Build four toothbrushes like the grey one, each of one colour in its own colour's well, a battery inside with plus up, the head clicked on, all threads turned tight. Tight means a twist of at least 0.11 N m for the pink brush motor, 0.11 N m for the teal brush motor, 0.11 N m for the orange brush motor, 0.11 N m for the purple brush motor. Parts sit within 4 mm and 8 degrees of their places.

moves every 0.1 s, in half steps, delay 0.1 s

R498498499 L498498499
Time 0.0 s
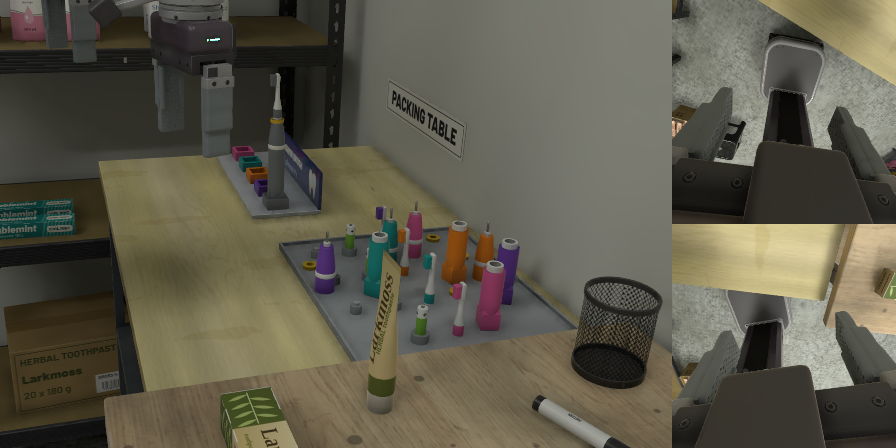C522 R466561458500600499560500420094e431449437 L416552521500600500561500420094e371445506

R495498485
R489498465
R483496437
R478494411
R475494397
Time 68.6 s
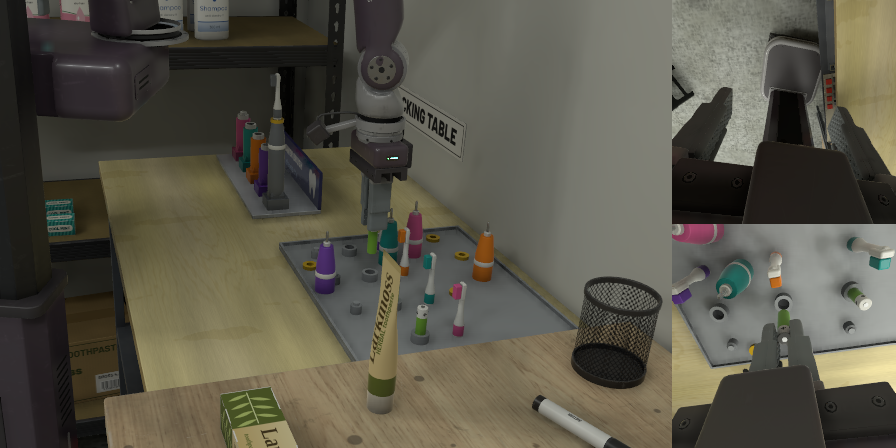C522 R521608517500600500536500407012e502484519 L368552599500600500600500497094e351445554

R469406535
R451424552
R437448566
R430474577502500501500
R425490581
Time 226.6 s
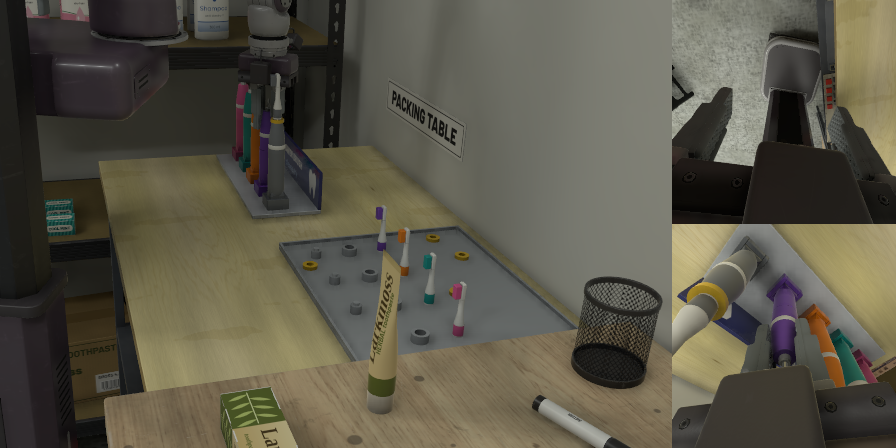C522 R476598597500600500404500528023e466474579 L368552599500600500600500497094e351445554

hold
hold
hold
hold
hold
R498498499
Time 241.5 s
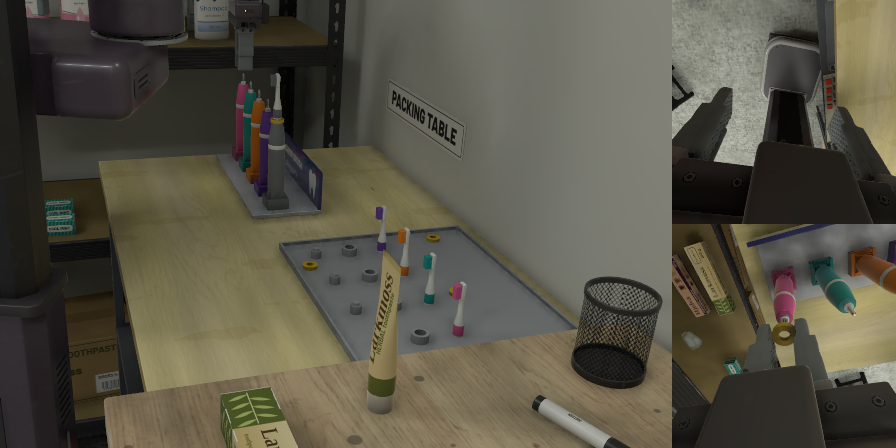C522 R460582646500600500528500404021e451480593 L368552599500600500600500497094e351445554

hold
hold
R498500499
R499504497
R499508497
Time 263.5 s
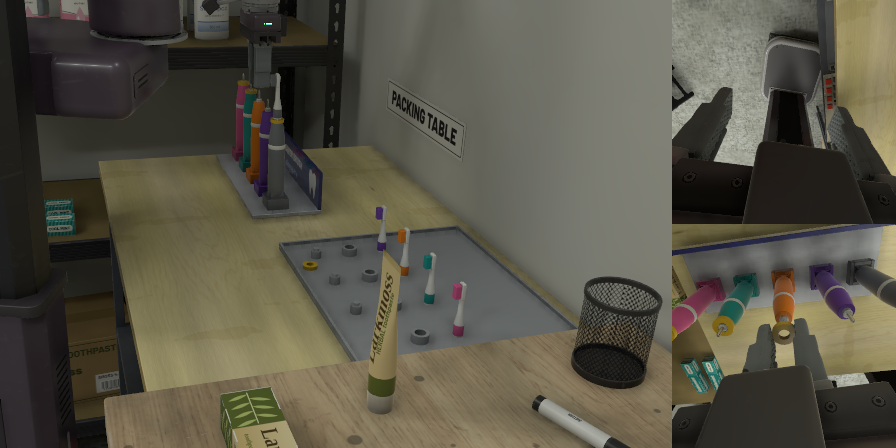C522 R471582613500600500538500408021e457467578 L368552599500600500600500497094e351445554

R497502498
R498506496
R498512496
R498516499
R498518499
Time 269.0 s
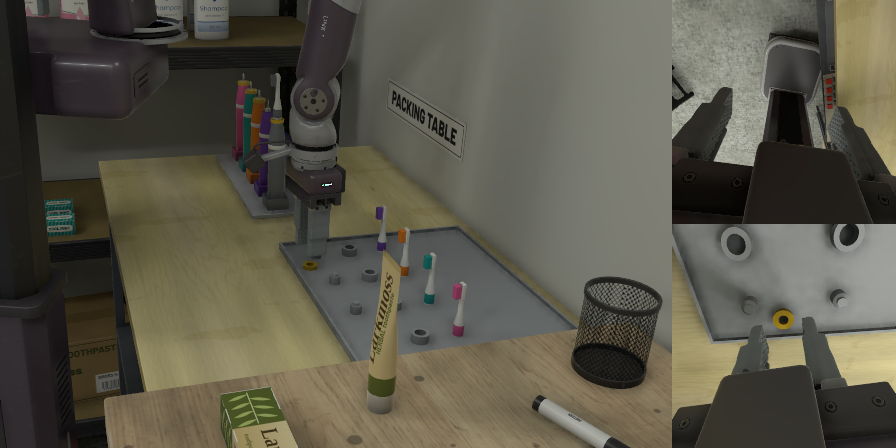C522 R499622524500600500544500410035e502495523 L368552599500600500600500497094e351445554

R499532502
R499526502
R497520501
R496510500
R498504499
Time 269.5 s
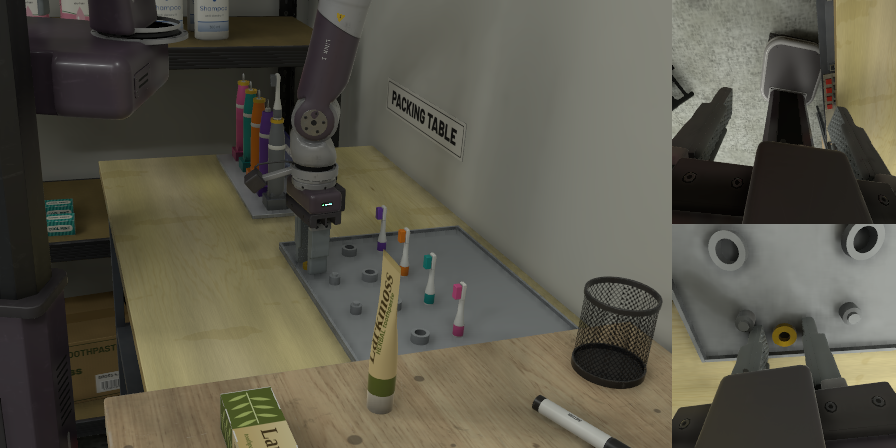C522 R499629524500600500544500410035e504502523 L368552599500600500600500497094e351445554

R498500499
hold
R498500499498498499465
hold
hold
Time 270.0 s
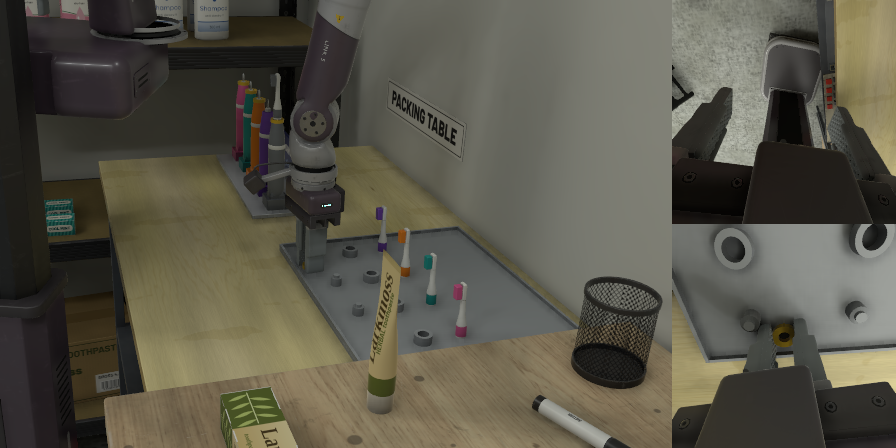C522 R499629524500600500544500410020e504503523 L368552599500600500600500497094e351445554

R498500499500500500500
R498488499
R500464500
R499436502
R497410501500502500500
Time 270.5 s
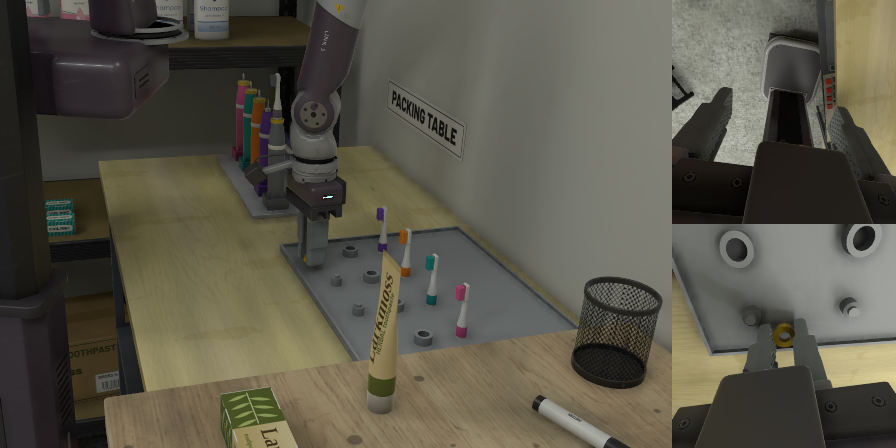C522 R499624524500600500544500410020e503499524 L368552599500600500600500497094e351445554

R497394501
R498390499e460394500 Le500502500
R500390500e460394500 Le500504500
R499390502502502501500e441400503 Le500504500
R499390502e421406505 Le498504499
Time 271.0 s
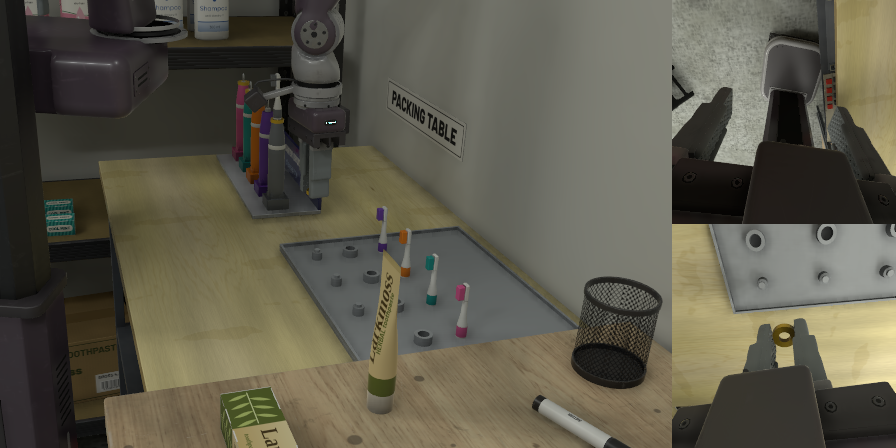C522 R499596524501600500543499410020e493473524 L368552599500600500600500497094e351446554

R497388501
R492396516
R483412546501502503500
R476438575
R472464593
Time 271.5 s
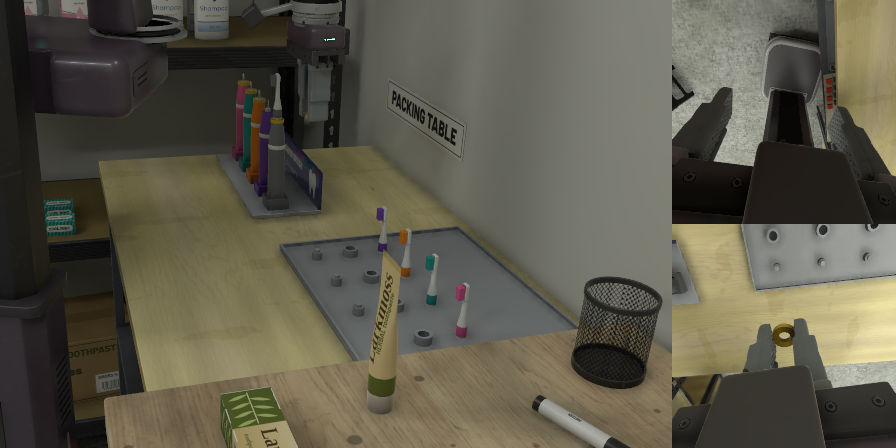C522 R497572528501600499542499409020e470451528 L368552599500600500600500497094e351446553

R467480605
R465486608503502502500
R463486607
R463486607
R464486605
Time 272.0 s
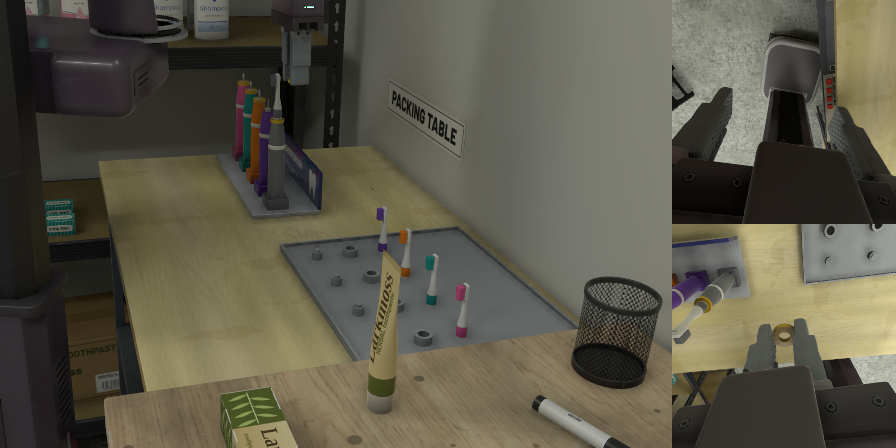C522 R489566557501600498541498409020e461447540 L368552599500600500600500497094e351446553

R463486607503502502500
R463486607
R464486605
R466496602e492504523 Le503494507
R466514595
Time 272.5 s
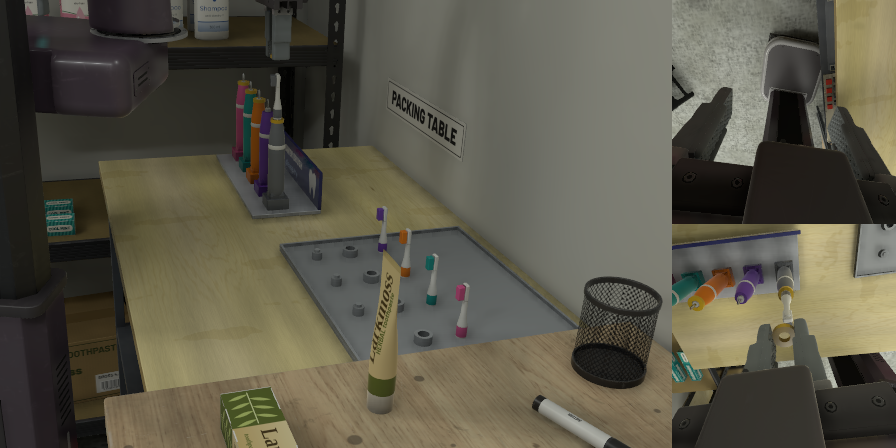C522 R480563585501600499540499408020e457448552 L368552599500600500600500497094e351446553

R473544573502502501500
R485578538
R495586511
R500570500
R499542497
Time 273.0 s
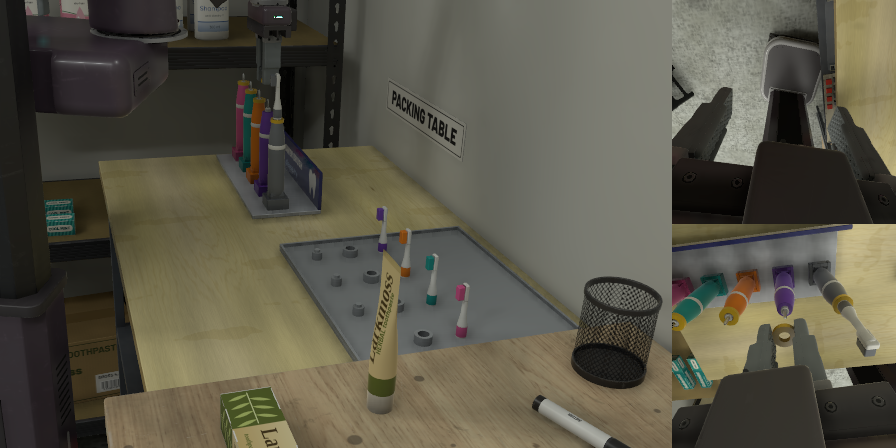C522 R476577598500600499539499408020e459459567 L368552599500600500600500497094e351445554

R498516496
hold
hold
hold
R499498497502502494500
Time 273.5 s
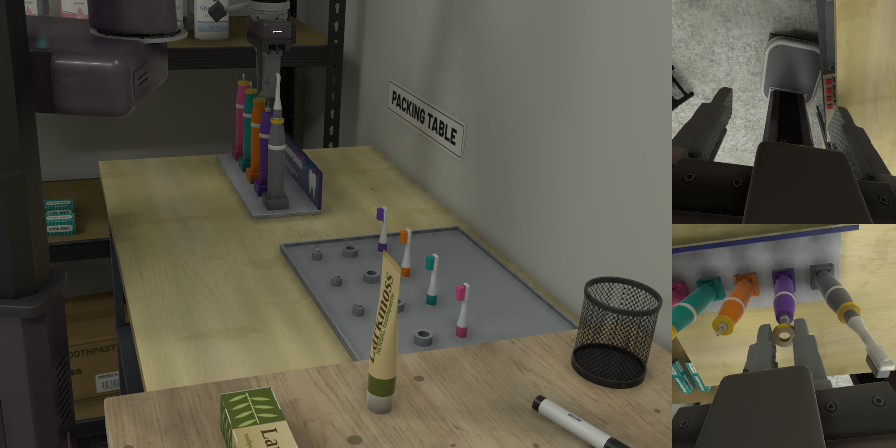C522 R476582597500600500539500408020e461463570 L368552599500600500600500497094e351445554

R499496497503502488500
R497494498502500485500
R495494497503498483500
R495494497505500484500
R495494497505500484500
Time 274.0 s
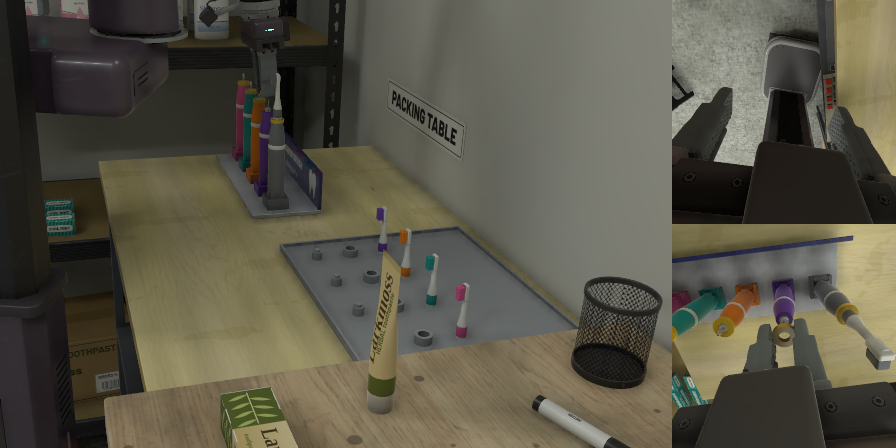C522 R476582597512599503539498408020e457462569 L368552599500600500600500497094e351445554

R497492498503500483500
R498492496503500483500
R498494496504500486500
R497496498503500488500
R498496499503500492500
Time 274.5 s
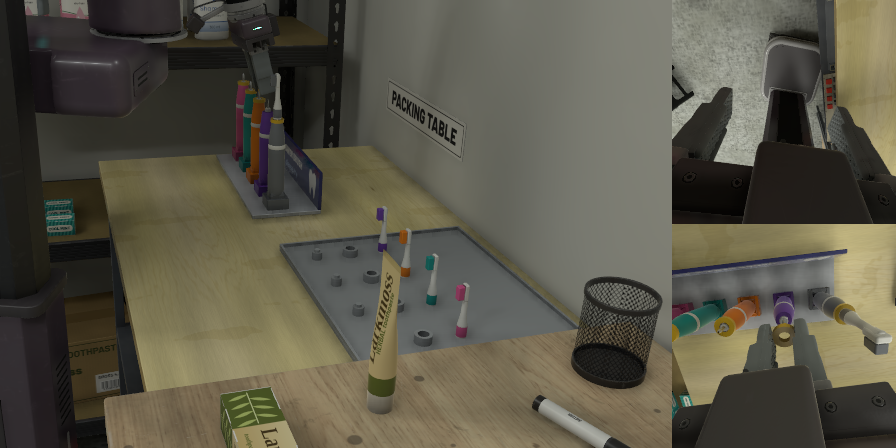C522 R475580597526596507539496408020e450464563 L368552599500600500600500497094e351445554

hold
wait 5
R499498497
hold
hold
R499500497498500506500
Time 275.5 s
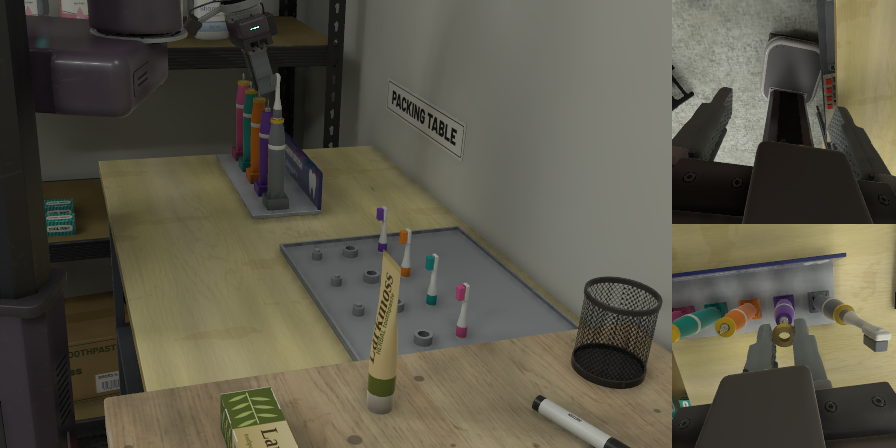C522 R475580597528596507539496408020e449464562 L368552599500600500600500497094e351445554

R499502497498500511500
R503504499496500514500
R503504499497500517500
R503502499497500517500
R503502499498500515500
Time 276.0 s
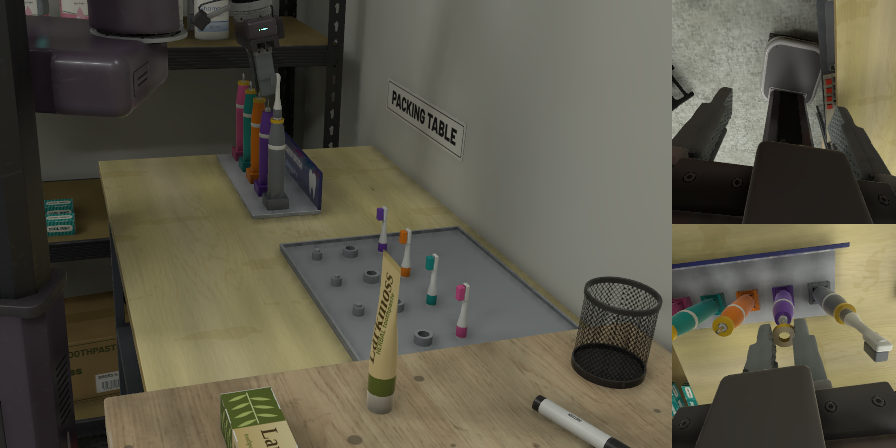C522 R476581597516599504539497408020e454462567 L368552599500600500600500497094e351445554

R502502497495500516500e531494526 Le500502500
R501502498495500516500
R501504498496500514500
R500502500499500513500
hold
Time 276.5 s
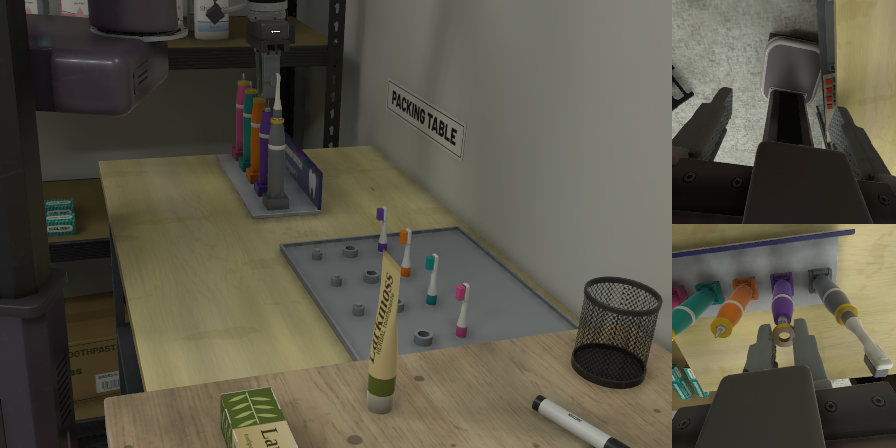C522 R476582597502600500539499408020e461462572 L368552599500600500600500497094e351445554

hold
R499498497
hold
hold
R497500498
R497502498
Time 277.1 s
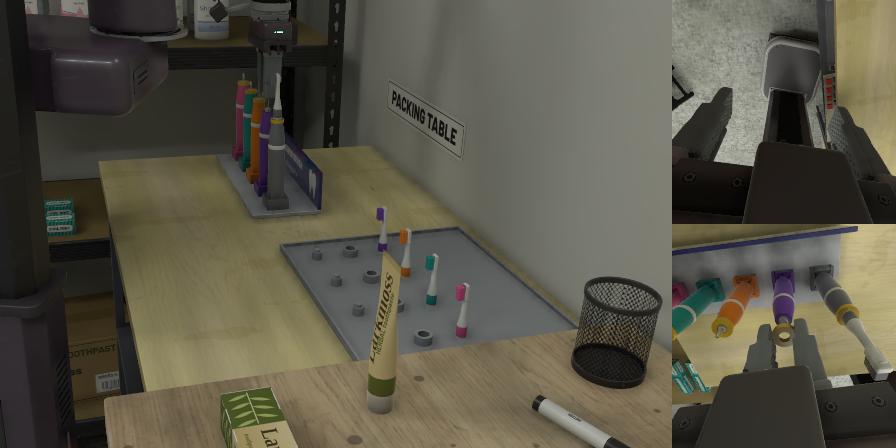C522 R476582597500600500539500408020e463462572 L368552599500600500600500497094e351445554

R497506498
R498508499
R499514497
R499518497
R499518497
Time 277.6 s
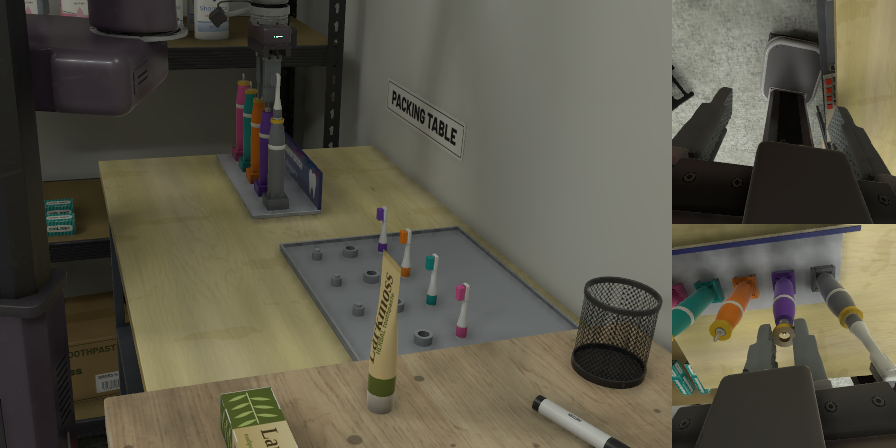C522 R476585597500600500539500408020e463464574 L368552599500600500600500497094e351445554

R498514499
R498514496
R498512496
hold
hold
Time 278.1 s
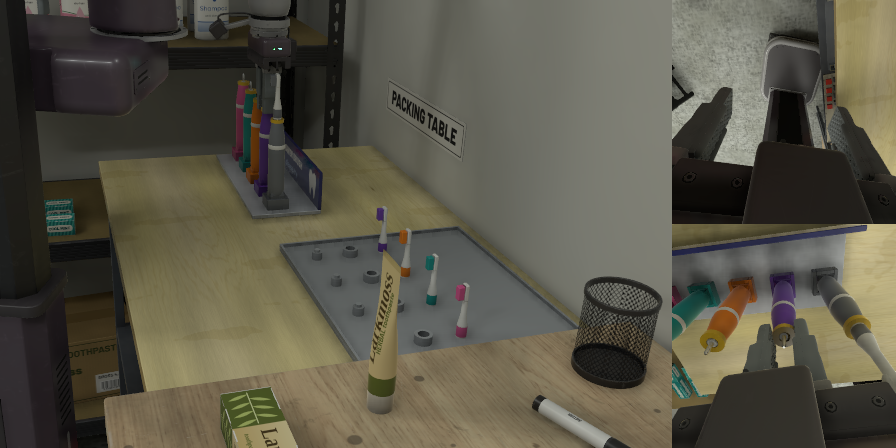C522 R476589597500600500539500408020e465467576 L368552599500600500600500497094e351445554

R498500499500500500515
hold
hold
hold
R499494497
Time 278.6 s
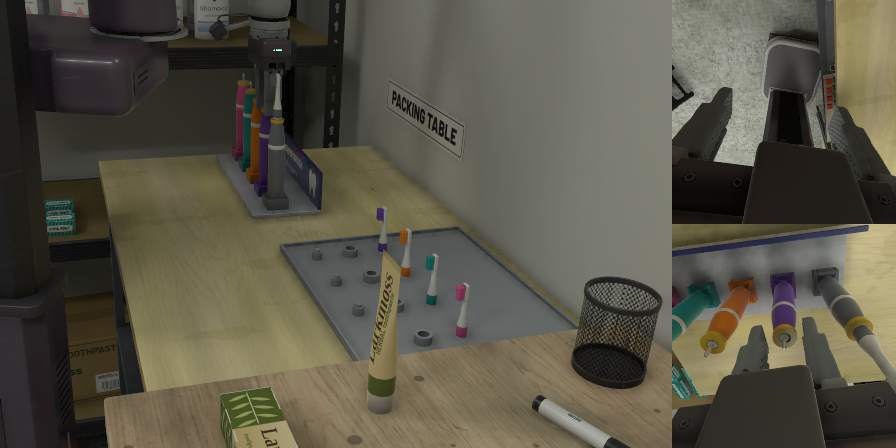C522 R476590597500600500539500408035e465467576 L368552599500600500600500497094e351445554

R499474497
R499450497
R497422498
R497402498
R501394491
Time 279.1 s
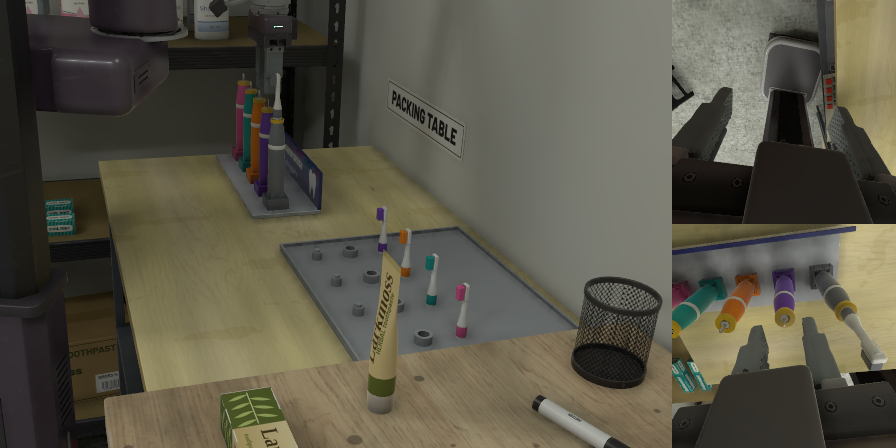C522 R476580597500600500539500408035e462460571 L368552599500600500600500497094e351445554

R510402480
R528440452
R546482423
R555508409
R557520406498502499500
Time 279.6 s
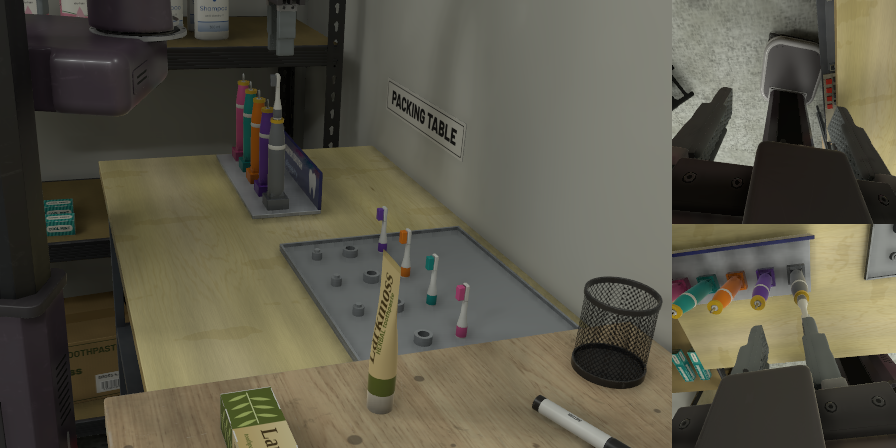C522 R483562585500600501539501408035e458449554 L368552599500600500600500497094e351445554

R557522406
R554524407
R554524407
R555524405
R555522405
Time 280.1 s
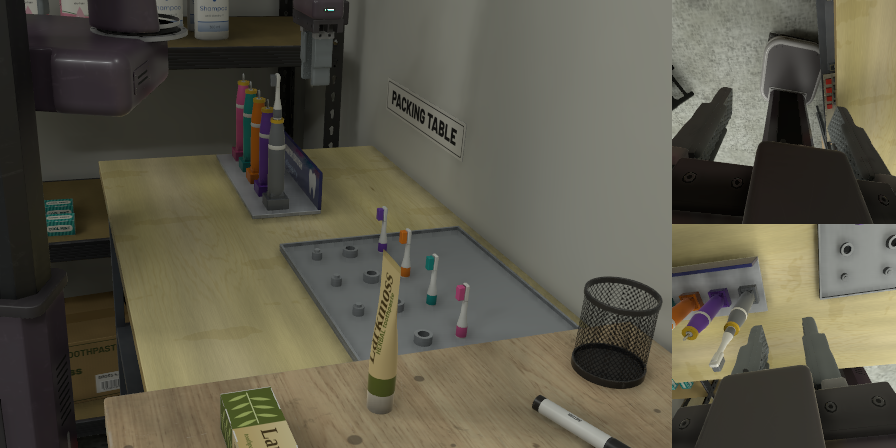C522 R497568564499600501538501408035e468450545 L368552599500600500600500497094e351445554

R555524405
R555524405
R555524405497500498492
R554524407
R553524406
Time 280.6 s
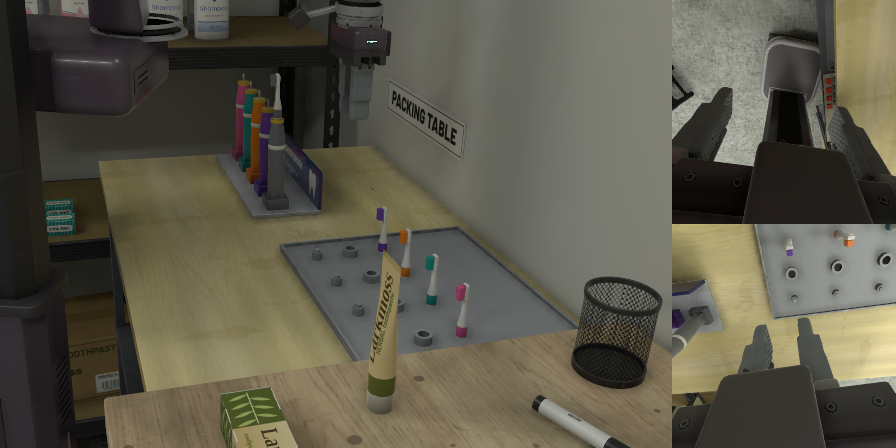C522 R513575537499600501538501408027e480455534 L368552599500600500600500497094e351445554

R553522406
R554522407498502499500
R554524407
R554524407
R552524407
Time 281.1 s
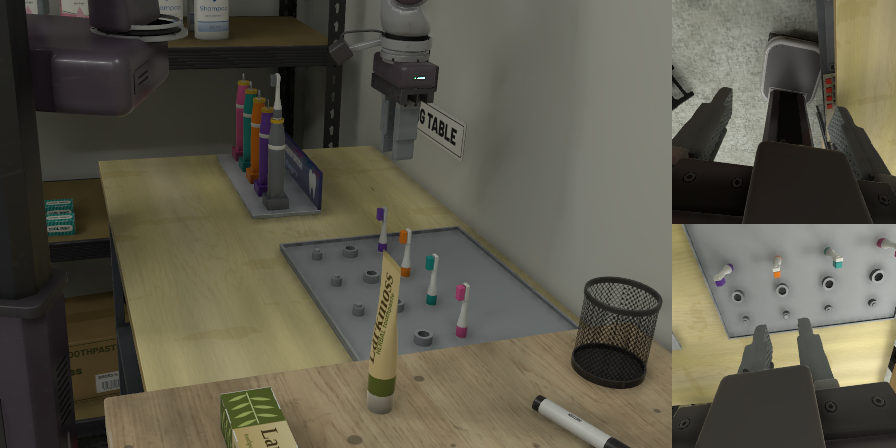C522 R528581513499600501538501407027e491464520 L368552599500600500600500497094e351445554

R553524408
R553524408
R553524408
R552530410
R548538417
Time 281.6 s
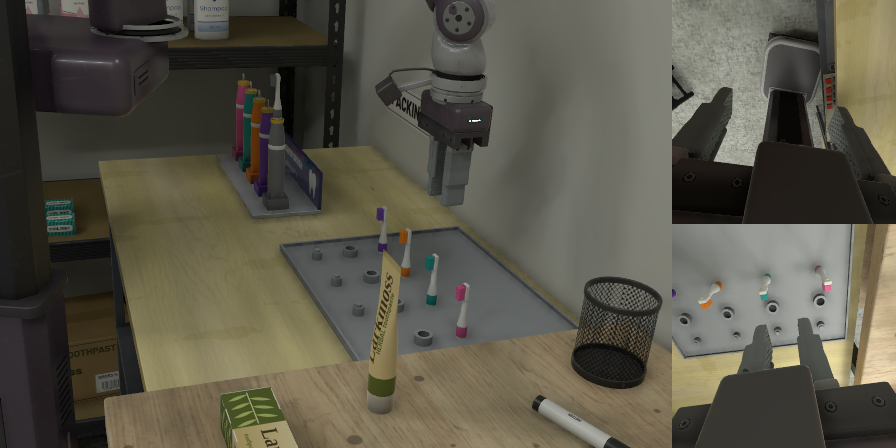C522 R543587489499600501537501407027e500477505 L368552599500600500600500497094e351445554

R536562440
R521582463498500496500
R508576484
R500556496
R497530501
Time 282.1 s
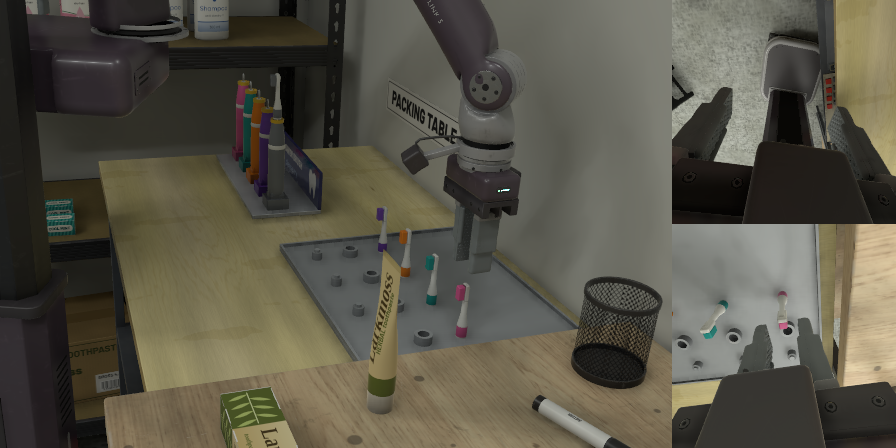C522 R550604477500600500537501407027e506496496 L368552598500600500600500497094e351445554

hold
hold
hold
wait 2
R498498503
R497498505
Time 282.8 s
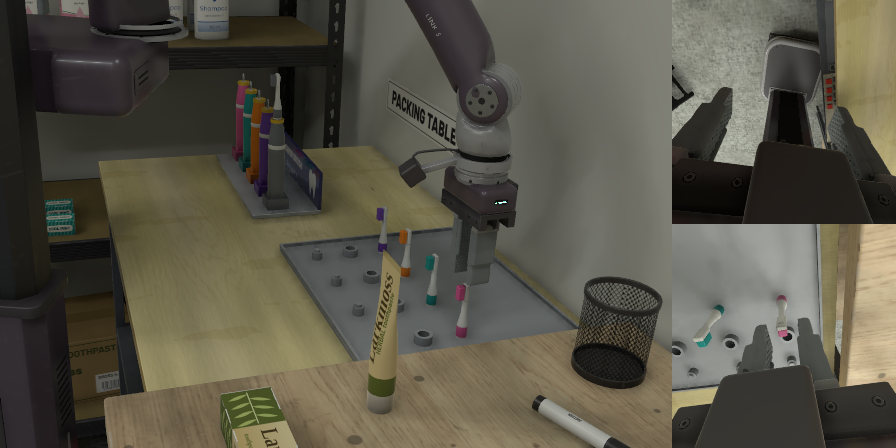C522 R550607477500600500537500407027e507499496 L368552599500600500600500497094e351445554

hold
hold
hold
R497514501 Le496510491
R496532502
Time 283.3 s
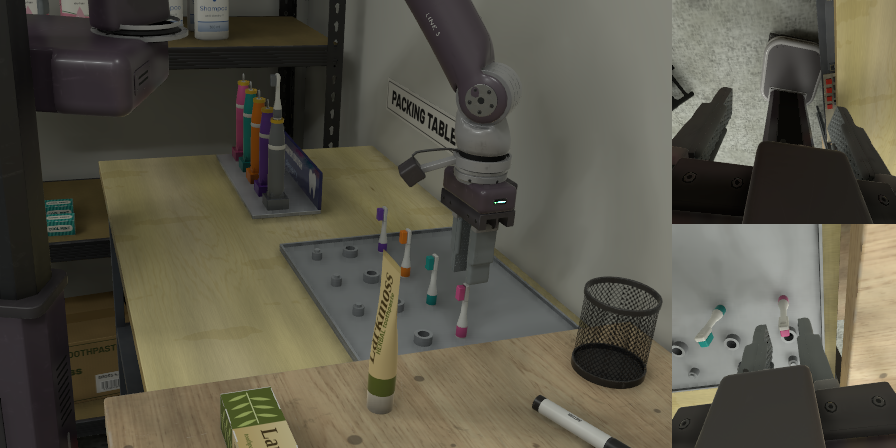C522 R550607478500600500537500407027e507499496 L368552599500600500600500497094e351445554

R496550502
R499560502
R497566501
R499558502
R497538501
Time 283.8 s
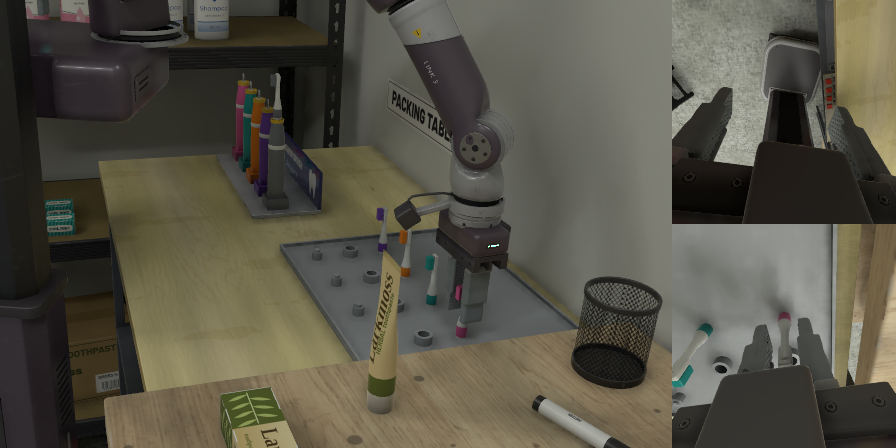C522 R550622478500600500537500407027e508511496 L368552599500600500600500497094e351446552

R497522501
R497508501
hold
R499498502
R499498502500502500473
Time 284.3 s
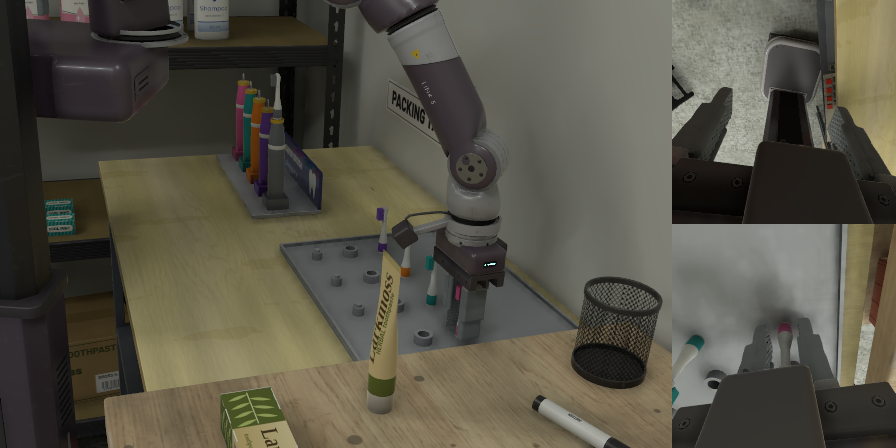C522 R550627478500600500537500407027e509517496 L368552599500600500600500497094e351446553

hold
R497498501500500500500
hold
R497494501
R499478502
R498456503
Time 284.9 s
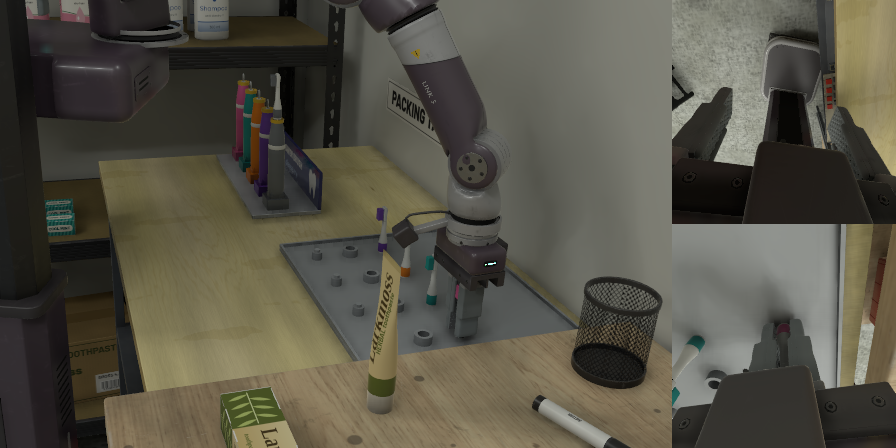C522 R550627478500600500537500407013e509516496 L368552599500600500600500497094e351446553

R493432512
R484418525
R472418551
R461432572501502503500
R453450586
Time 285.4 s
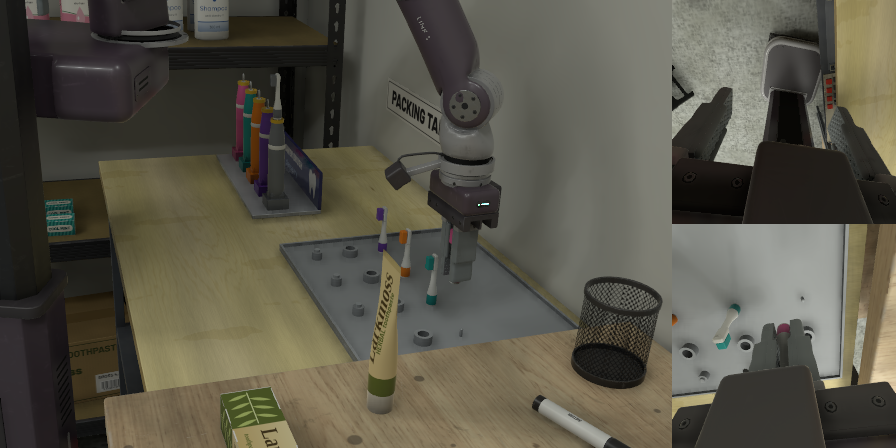C522 R547610484501600500537499407013e507498499 L368552598500600500600500497094e351446553

R450464594
R447472599
R447476599
R447478599502502501500
R448478597
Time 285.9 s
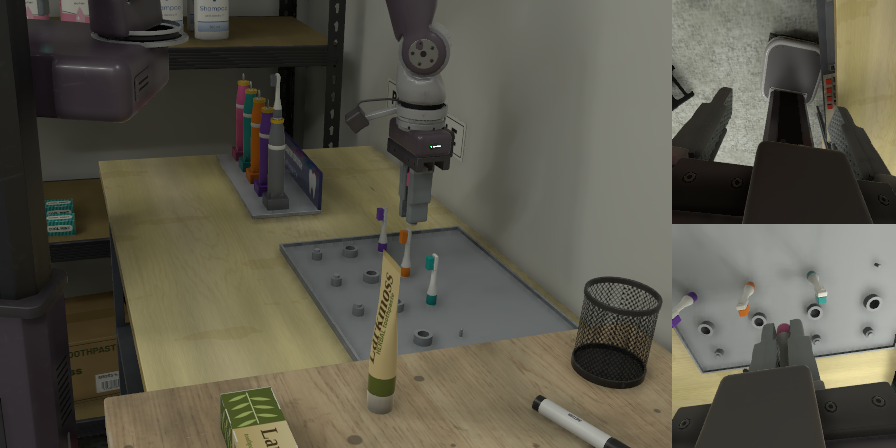C522 R533600511500600499536499407013e502482514 L368552599500600500600500497094e351446553

R445478598
R447478599
R447478599
R445478598
R445478598502502501500
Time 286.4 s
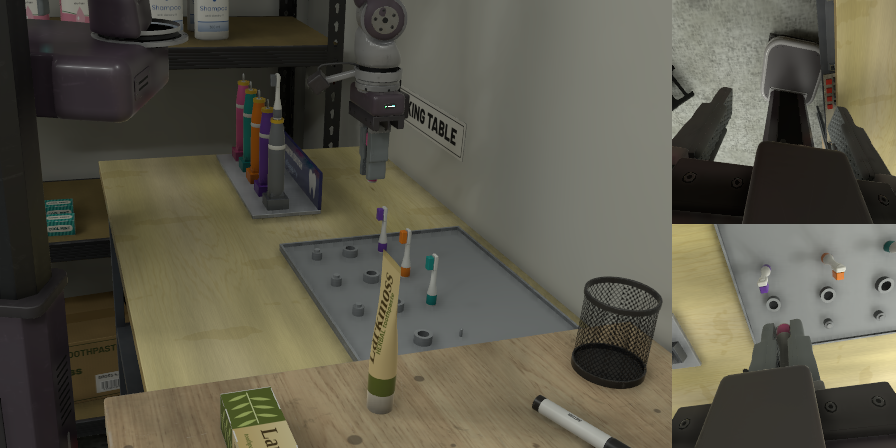C522 R519595536500600499536499407013e495473532 L368552599500600500600500497094e351446553

R447478599
R446478601
R444478600
R445478598
R445478598
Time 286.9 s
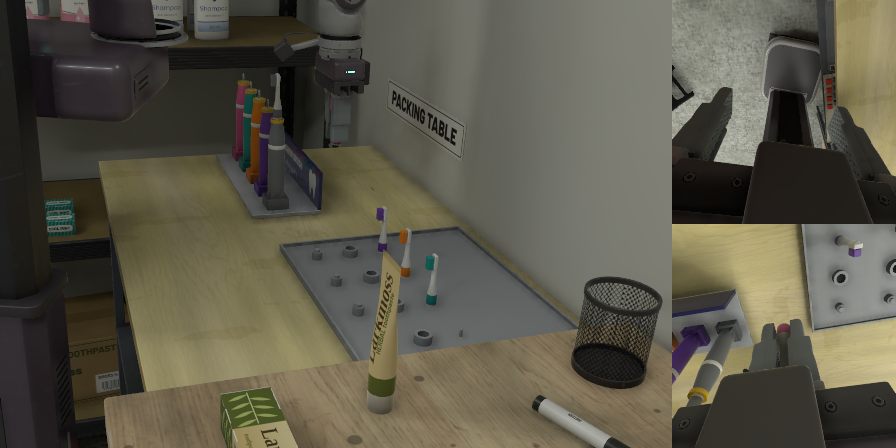C522 R505589562501600499535498406013e485467550 L368552599500600500600500497094e351446553

R447478599503502502500
R444478600
R444478600
R444478600
R445478598
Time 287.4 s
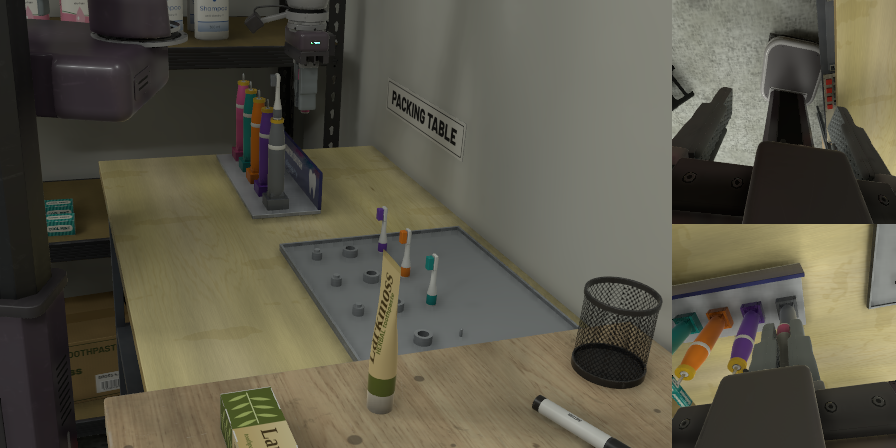C522 R491583588501600499534499406013e472464564 L368552599500600500600500497094e351446553

R445478598
R445478598
R443478597
R443478597
R445476598503502502500
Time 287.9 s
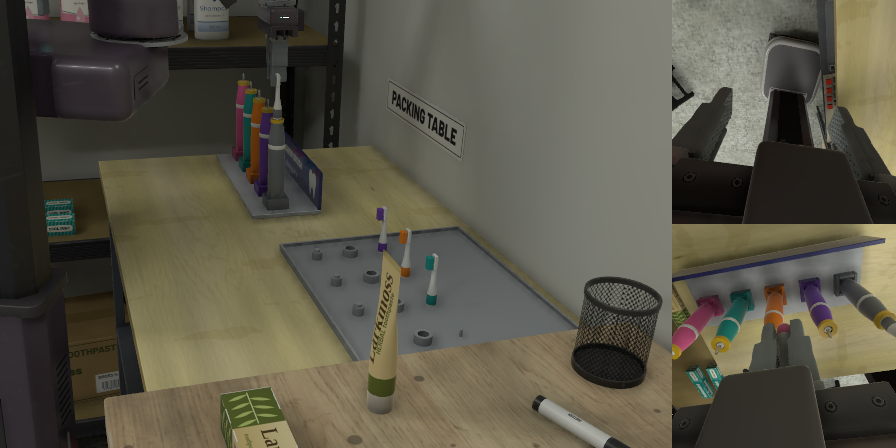C522 R477578614501600499534499406013e461465575 L368552599500600500600500497094e351446553

R445478598
R446482596
R446494596501500503500
R449508588
R463524562
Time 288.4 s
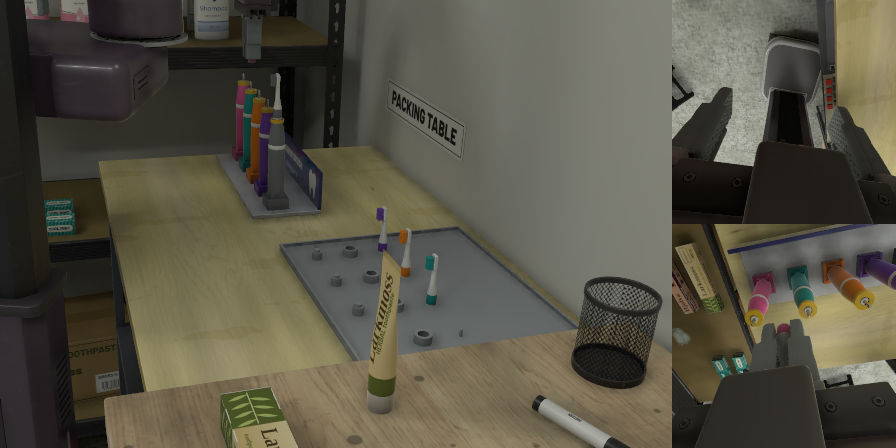C522 R464575639500600499533499406013e453472587 L368552599500600500600500497094e351446552

R481534530
R494524510
hold
R499498497
hold
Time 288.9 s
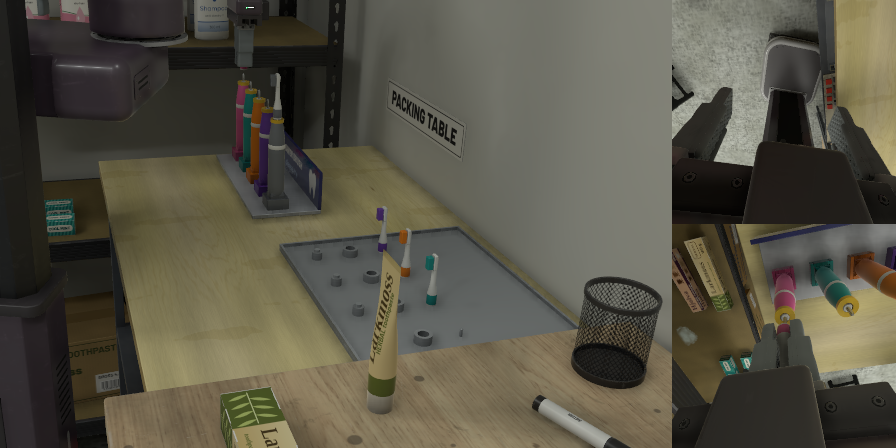C522 R460580646500600500533500406013e450479593 L368552599500600500600500497094e351446552

hold
hold
hold
R500498496
hold
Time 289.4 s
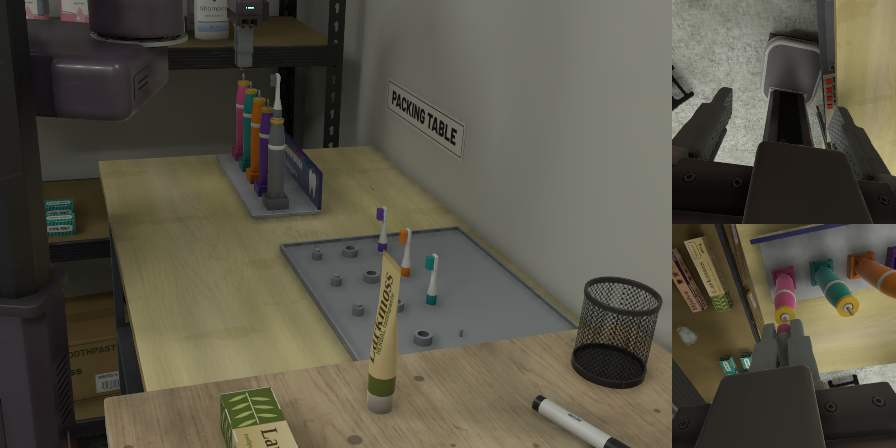C522 R460580646500600500533500406013e450479593 L368552599500600500600500497094e351446552

hold
hold
R498502499
R498506499500502500500
hold
hold
